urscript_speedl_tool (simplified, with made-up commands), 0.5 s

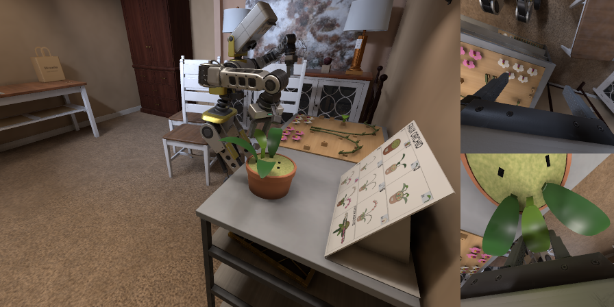R 102 301 737, -16 93 33, -90 0 -43, 45. L 400 198 1509, 12 99 -6, 41 0 91, 110. Base. Camera 1244, 0 46 89, 100 0 0

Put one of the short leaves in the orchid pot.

right: speedl(in_tool([0.005, 0.000, 0.011, 0.00, 0.00, 0.00]), a=5)
right: rq_move(173)
left: speedl(in_tool([0.000, 0.000, 0.000, 0.00, 0.00, 0.00]), a=5)
left: rq_move(0)
set_base([0.000, 0.000, 0.000])
